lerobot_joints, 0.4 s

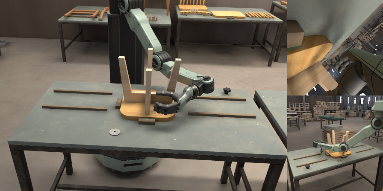R joints -30 41 52 -80 -102 -20, 673 70 105, -28 -96 5, 89 -27 -36, 73, tips 19 10 149, 27 103 150, 5 102 150, -17 103 146. Torso joints 517. Base. Camera 1761 -193 753, -86 15 -49, 16 99 2
{"j1.pos": -30.2, "j2.pos": 41.5, "j3.pos": 52.2, "j4.pos": -80.2, "j5.pos": -101.9, "j6.pos": -20.1, "grip.pos": 63, "thumb_x.pos": 19.5, "thumb_y.pos": 10.3, "thumb_z.pos": 148.5, "index_x.pos": 27.1, "index_y.pos": 102.7, "index_z.pos": 150.0, "middle_x.pos": 5.2, "middle_y.pos": 102.0, "middle_z.pos": 150.1, "ring_x.pos": -16.5, "ring_y.pos": 103.0, "ring_z.pos": 145.6, "t1.pos": 516.7, "forward.pos": 0.0, "left.pos": 0.0, "turn_left.pos": 0.0}

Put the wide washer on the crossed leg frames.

{"j1.pos": -30.2, "j2.pos": 41.6, "j3.pos": 51.2, "j4.pos": -80.1, "j5.pos": -101.7, "j6.pos": -19.2, "grip.pos": 63, "thumb_x.pos": 19.8, "thumb_y.pos": 9.7, "thumb_z.pos": 149.3, "index_x.pos": 27.2, "index_y.pos": 101.9, "index_z.pos": 150.0, "middle_x.pos": 5.3, "middle_y.pos": 102.8, "middle_z.pos": 150.2, "ring_x.pos": -16.5, "ring_y.pos": 103.2, "ring_z.pos": 145.6, "t1.pos": 542.2, "forward.pos": -0.1, "left.pos": 0.0, "turn_left.pos": 0.0}
